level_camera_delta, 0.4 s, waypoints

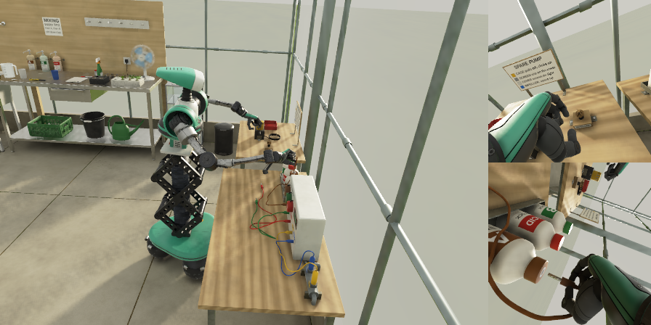R 350 874 1733, 94 35 -3, 3 0 100, 1, tips 18 36 105, 18 59 108, 6 45 62, -10 44 55, -22 43 50. L 129 907 2317, 27 93 -27, -95 20 -25, 14, tips 18 -26 106, 17 -67 108, 7 -43 74, -10 -40 66, -22 -39 59. Base. Camera 1111, 2 45 89, 100 -5 0

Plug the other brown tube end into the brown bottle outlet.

R500511500500501501499t502515492i503485491m500500500r500500500l500500500 L500499501500499500500t500501501i500500500m500500500r500500500l500500500 B500500500
